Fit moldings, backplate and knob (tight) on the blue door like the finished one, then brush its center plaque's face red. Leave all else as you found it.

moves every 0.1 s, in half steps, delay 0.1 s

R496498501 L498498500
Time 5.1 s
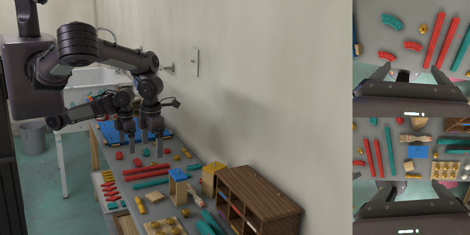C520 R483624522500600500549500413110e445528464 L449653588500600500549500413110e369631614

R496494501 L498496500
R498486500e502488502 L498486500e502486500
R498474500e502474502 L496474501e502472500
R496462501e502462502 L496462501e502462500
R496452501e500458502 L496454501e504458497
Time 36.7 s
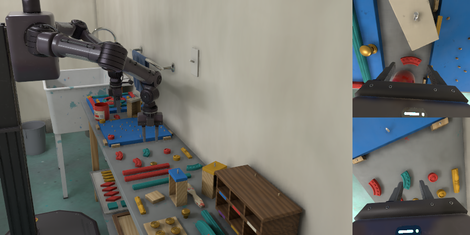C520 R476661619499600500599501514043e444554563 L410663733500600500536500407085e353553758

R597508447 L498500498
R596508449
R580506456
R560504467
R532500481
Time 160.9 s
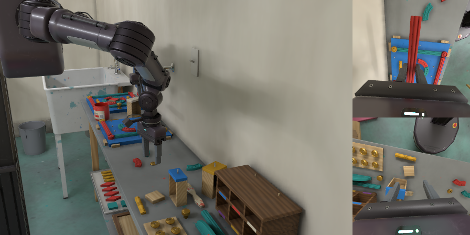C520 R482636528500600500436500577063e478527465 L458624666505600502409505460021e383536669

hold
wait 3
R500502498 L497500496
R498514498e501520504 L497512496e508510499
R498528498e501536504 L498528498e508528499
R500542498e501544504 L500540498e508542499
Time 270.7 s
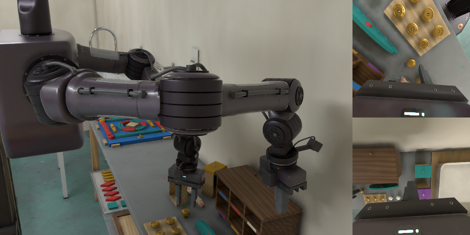C520 R571621434511599505543500410000e513536379 L513666500499600500407499537040e469560547

L498530500500500498460
L498512500
hold
L496498501
hold
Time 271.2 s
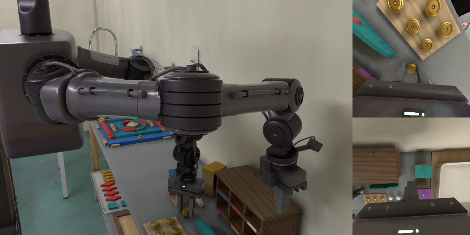C520 R571621434511599505544500410000e513536379 L513672500500600500407500537028e469562546

hold
L496482503
L496452503
L479434509500498500500e496456529
L447432524500494502500
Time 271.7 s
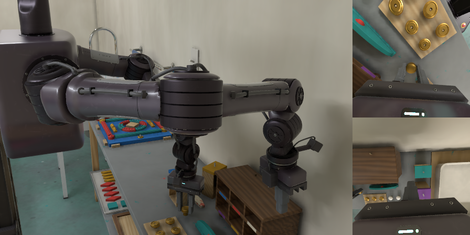C520 R571621434511599505543500410000e513536379 L512665501501600500407501536028e468557550

L419450538500490502500
L402480547500490500500
L397500554498488500500
L400504559500488502500
L426502574500488502500
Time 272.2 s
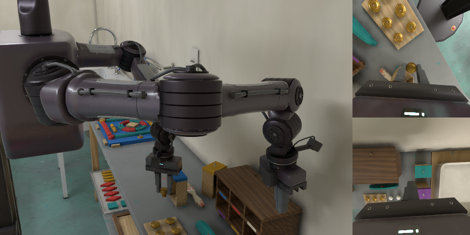C520 R571621434511599505544500410000e513536379 L492657511501600500404501528028e458553567

L467500594500488500500e436482556
L506498606500490500500
L530498609500492500500
L540498607500492500500
L542496605500490500500
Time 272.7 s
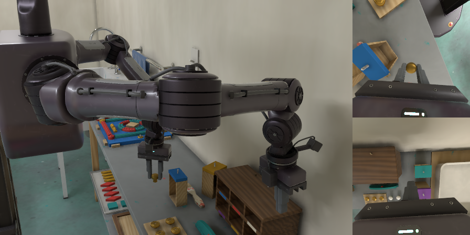C520 R571621434511599505543500410000e513536379 L487657539500600500402500518028e439549582

L538496591502492500500
L529498573502494500500
L517498546
L505498519500498498500
hold
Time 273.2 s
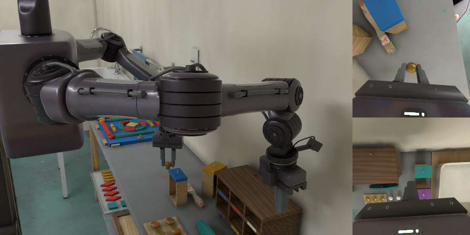C520 R571621435511599505543500410000e513536379 L495657559500600500401500512028e437548584

L498498498
hold
B500502500
B500509500
B500518499
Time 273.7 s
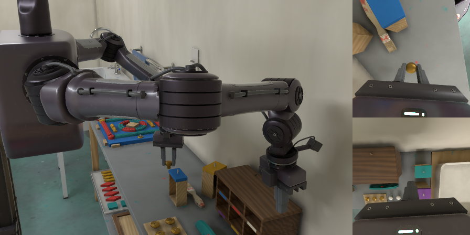C520 R571621435511599505543500410000e513536379 L495657559500600500401500512028e437548584

B500527499
R493494509 B499536499
B499544499
B500550499
B500555499
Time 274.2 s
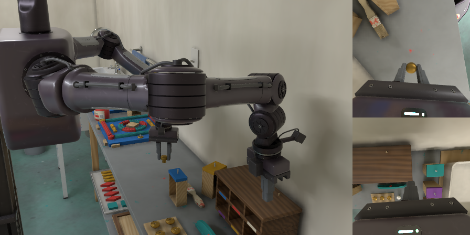C520 R564621449511599505543500410000e506536393 L488657573500600500401500512028e430548599

B499560498
B499563498
B499564498
B499564498
B499563498
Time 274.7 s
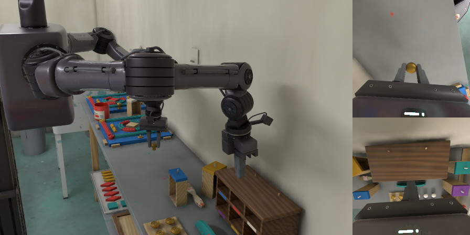C520 R548621481511599505543500409000e489536429 L474657606500600500401500513028e415548635

B500561498
B500557498
B499552499
B499546499
B500539499
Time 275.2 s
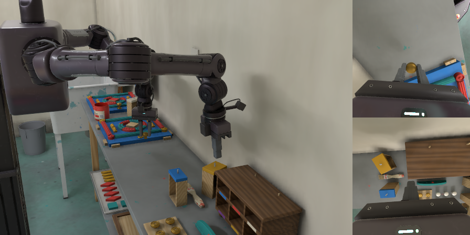C520 R535621510511599505542500409000e476536456 L461657635500600500401500514028e403548663

B500531499
B500522499
B500513500
hold
hold
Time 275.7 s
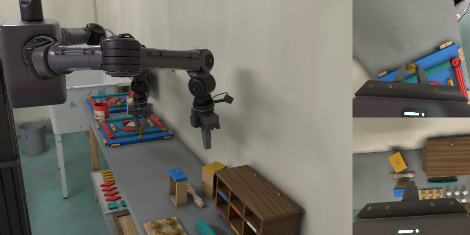C520 R530621521511599504542499409000e471536466 L456657646500600500401500514028e399548672

B500500500
hold
hold
hold
hold
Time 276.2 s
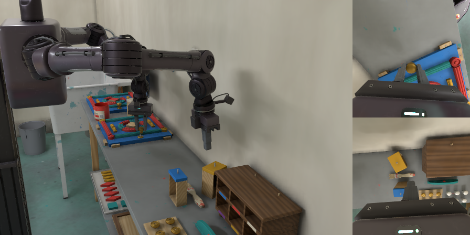C520 R530621520511599505542500409000e471536466 L457657646500600500401500514028e399548673

L496498503
L492500517
L489500532
L486500539
L487502534
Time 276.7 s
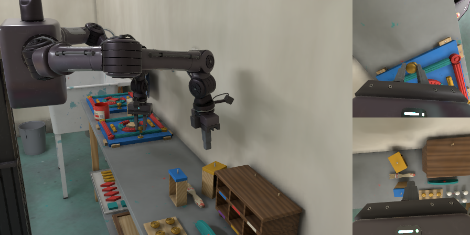C520 R530621521511599505542500409000e471536466 L455657651500600500401500514028e395548674

L491510520
L495518507
L500520500
L500518498
L498514498
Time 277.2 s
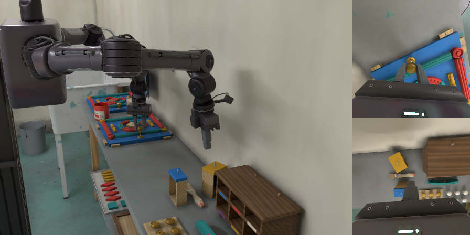C520 R530621521511599505542500409000e471536466 L454661655500600500401500514028e395549674

L498510500
L498506500
hold
hold
hold
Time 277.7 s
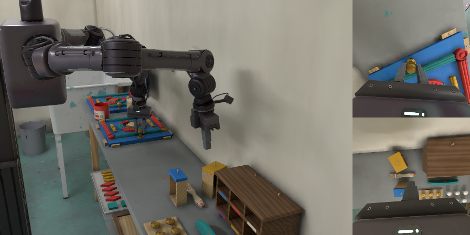C520 R530621521511599505542500409000e471536466 L454664655500600500401500514028e396551674

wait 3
L496498503
hold
hold
L496500503502514500500
L496502503502532500500
L496502503500560500500e521484491
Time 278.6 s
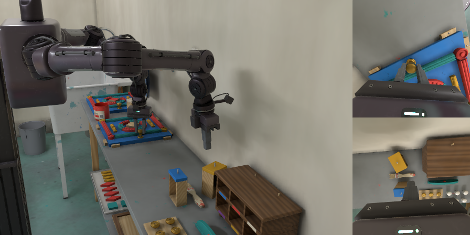C520 R530621521511599505542500409000e471536466 L454664655500600500402500518028e396551674

L498500500500588500500
L498498502502600500500e511492494
L498498502502602500500e506504497
L498498502502602500500e504504497
L498498502502602500500
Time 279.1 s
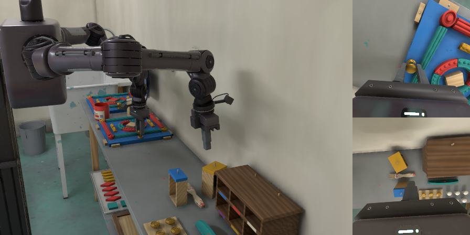C520 R530621521511599505542500409000e471536466 L454664655500600500443500582028e398548673

L498498502502602500500e505498495
L498498502502602500500e502506498
L498498502502600500500
L498498502502600498500e506498497
L498498502502602498500e504506499
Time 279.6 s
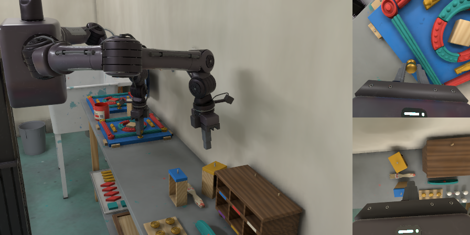C520 R530621521511599505542500409000e471535466 L454664655500600500535500594028e398547673

L498498502502602500500e502506498
L498498502500602500500
L498498502500602500500
L498498502502602498500
L498498502502596498510
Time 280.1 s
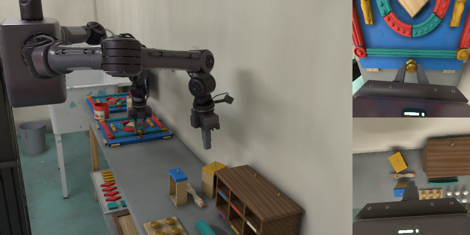C520 R530621521511599505542500409000e471535466 L454664655500600500599500515028e400545672

L498498502500574500508
L498498502500548500500
L498498502502524498500
hold
L496498499500500500500
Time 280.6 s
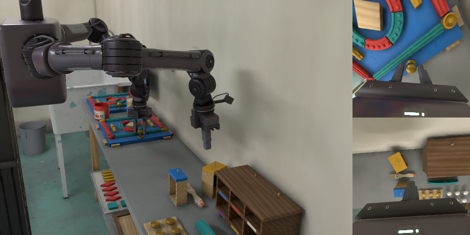C520 R530621521511599505542500409000e471535466 L454664655500600500594500466038e402542671

hold
hold
hold
L498500500500456500500
L498500500500410500500
L498500500500394500500
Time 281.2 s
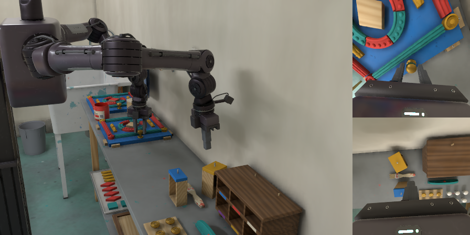C520 R530621521511599505542500409000e471535466 L454664655500600500598500479036e401543671

L498498500500394500500
L496498501500396500500
L496498501500396500500
L498500498500394500500
L498500500500394498500
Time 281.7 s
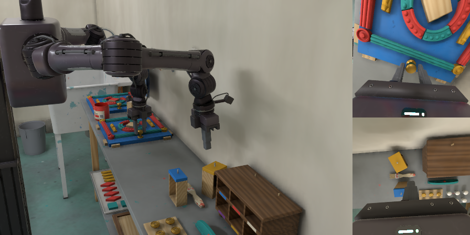C520 R530621521511599505542500409000e471535466 L454664655500600500563500578036e396552674

L498498500500394498500
L498498500500394500500e496516501
L498500500500394500500
L498498498500394500500
L498498498500394500500
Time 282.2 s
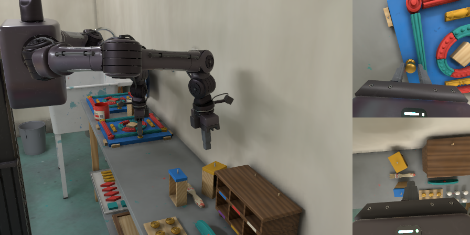C520 R530621521511599505542500409000e471536466 L454664655500600500468500595036e393557675

L498500500500396500500
L498500500500396500500
L498498500500394500500e499514496
L498498498500394500500
L498498498500394500500
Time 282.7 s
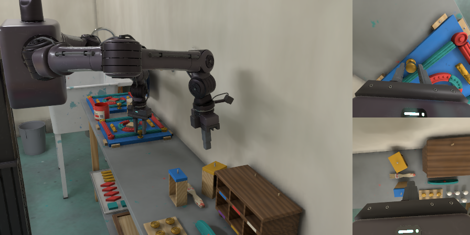C520 R530621521511599505542500409000e471536466 L454664655500600500403500524036e390562675

L498500500500394500500
L498500500500394500500
L498500500500396500500
L498498498500396500500e499512496
L498498498500394500500
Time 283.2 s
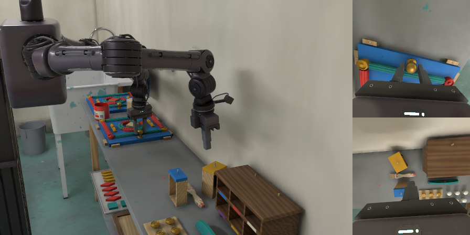C520 R530621521511599505542500409000e471536466 L454664655500600500421500438036e388566674

L498498498500394500500
L498500500500394500500
L498500500500394500500
L498498500500394500500e499512496
L498498500500394500500
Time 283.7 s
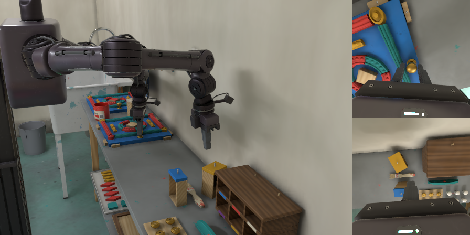C520 R530621521511599505542500409000e471536466 L454664655500600500510500401036e387571673

L498498500500396500500
L498500498500400500465
L498500498500424498500
L496500499500452500500
L496498501500476500500
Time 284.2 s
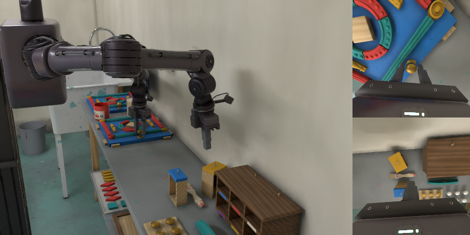C520 R530621521511599505542500409000e471536466 L454664655500600500587500451035e385575672

hold
hold
hold
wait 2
L498498500500544500500e510488501
L498498500500588500500
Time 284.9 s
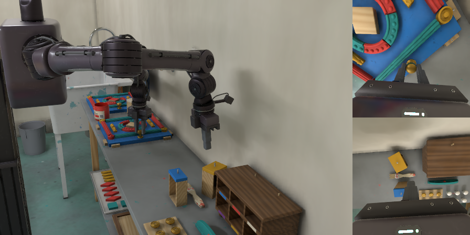C520 R530621521511599505542500409000e471536466 L454664655500600500583500445028e385574672

L498498500500602500500
L496498501500604500500
L496498501500604500500
L496498501500604500500e512484502
L496498501500604500500
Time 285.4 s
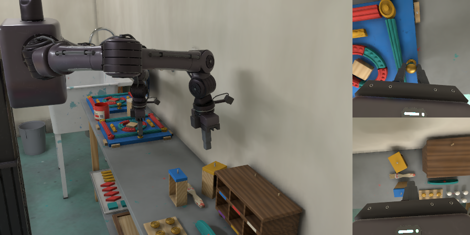C520 R530621521511599505542500409000e471536466 L454664655500600500500500400028e387570673

L496498501500604500500
L496498501500604500500
L496498501500604500500e510480502
L496498501500604500500
L496498503500604500500
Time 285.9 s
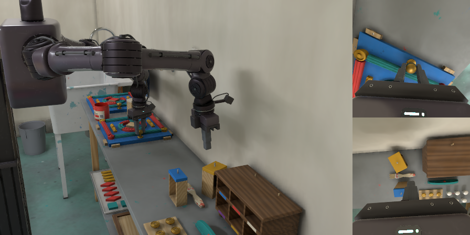C520 R530621521511599505542500409000e471536466 L454664654500600500423500437028e388566674

L496498503500604500500
L498498502500604500500
L498498502500604500500
L498498502500604498500e514478500
L498498502500604498500
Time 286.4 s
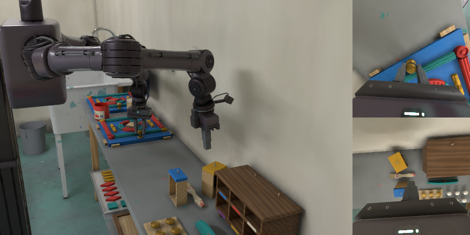C520 R530621521511599505542500409000e471536466 L454664654500600500408500539028e391561675

L498498502500604500500
L498498502500604500500
L498498502500604498500
L498498502500604498500
L498498502500604498500e519478495
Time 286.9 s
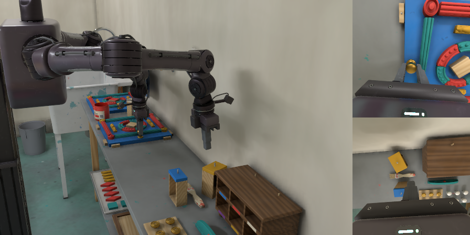C520 R530621521511599505542500409000e471536466 L454664655500600500473500596028e393557675

L498498500500604498500
L498498500500604498500
L498498500500604500500
L498498500500604500500
L498498500500604500500
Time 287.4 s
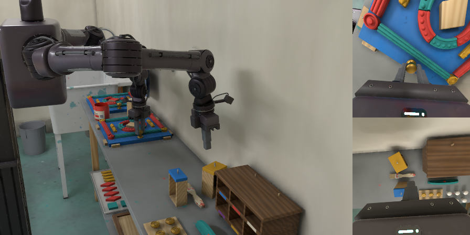C520 R530621521511599505542500409000e471536466 L454664655500600500572500569028e396550674

L498498500500604500500
L498496500500604500500
L498496500500600500510e523476489
L498496500500576500508
L498496500500548500500
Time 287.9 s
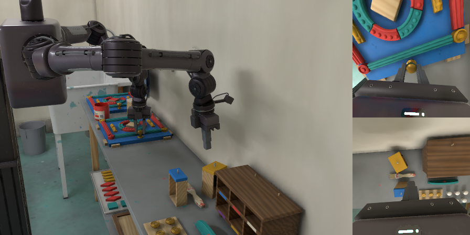C520 R530621521511599505542500409000e471536466 L454665655500600500599500486028e400545672

L498496500500522500500
hold
L496500501500500500500
hold
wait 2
L498498498500456500500
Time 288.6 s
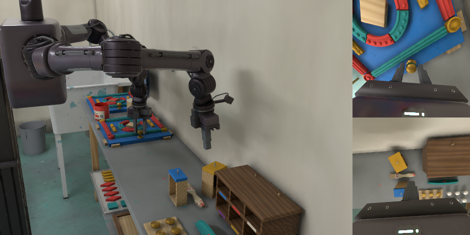C520 R530621521511599505542500409000e471536466 L454664655500600500597500476036e401544672

L498498498500412500500
L498500500500398500500
L496500501500396500500
L496498501500396500500
L498498500500396500500e496518501
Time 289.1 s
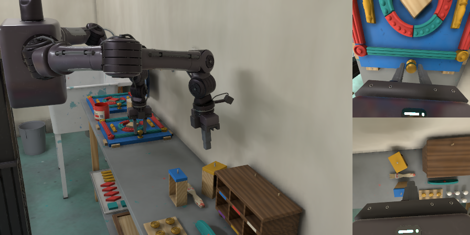C520 R530621521511599505542500409000e471536466 L454664655500600500584500555036e396550674

L500500500500396500500
L498500498500396500500
L498498500500396500500
L498498500502398500500
L498498500502398500500
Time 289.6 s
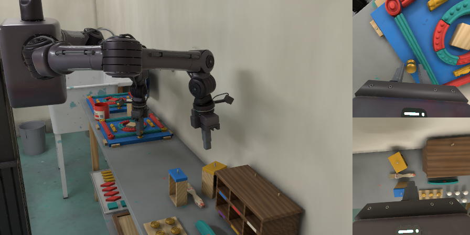C520 R530621521511599505542500409000e471536466 L454664655500600499510501600036e394554674

L498500498500396500500
L498500498500396500500e498516498
L498498500500396500500
L498498500500396498500
L496500501500396500500
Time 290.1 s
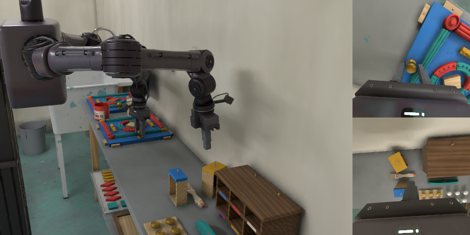C520 R530621521511599505542500409000e471536466 L454664655500600500417500555036e391561675

L496498501500396500500
L500498498500396500500e501514496
L498500498500396500500
L500500500500396500500
L498498500500398500500
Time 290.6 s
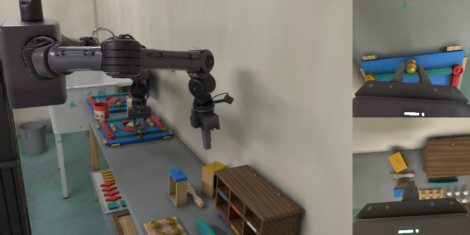C520 R530621521511599505542500409000e471536466 L454664655500600500408500460036e389565674

L496498499500398500500
L498498498500396500500e499512496
L498500500500396500500
L498500500500396500500
L498498498500396500500
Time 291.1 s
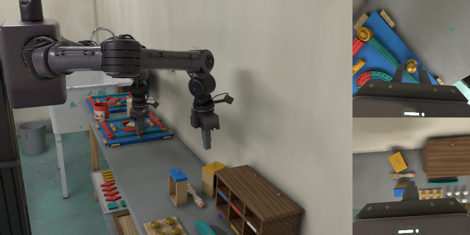C520 R530621521511599505542500409000e471536466 L454664655500600500482500402036e387569674

L498498498500396500500
L498500500500396498500e499514494
L498500500500396498500
L498498500500402500465
L498500500498426500500
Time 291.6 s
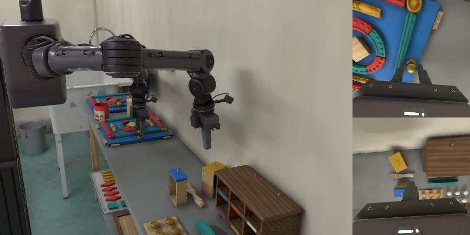C520 R530621521511599505542500409000e471536466 L454664655500600500572500431036e385574672

L498500500500452500500
L496500501500476500500
L498498498
hold
hold
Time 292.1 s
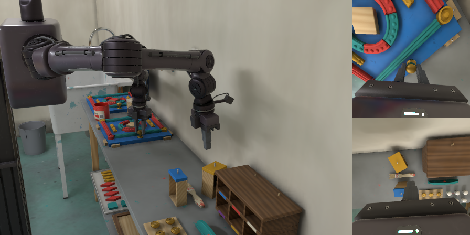C520 R530621521511599505542500409000e471536466 L454664655500600500590500457028e385575672

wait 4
L496498499
hold
hold
L496498499500544500500e508492501
L496498499500588500500
L496498499500604500500
L496498499500604500500
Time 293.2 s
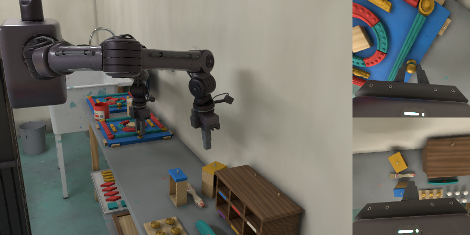C520 R530621521511599505542500409000e471536466 L454665655500600500557500417028e386573673

L496498499500604500500e512484502
L496498499500606500500
L496498499500606500500
L496498499500606500500
L496498499500606500500e512480502
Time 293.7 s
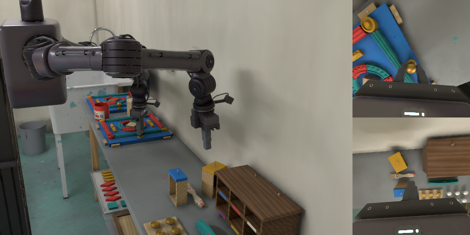C520 R530621521511599505542500409000e471536466 L454665655500600500472500404028e387569674

L496498501500606500500
L496498501500606500500
L496498501500606500500
L496498501500606500500
L496498501500604500500e512480500
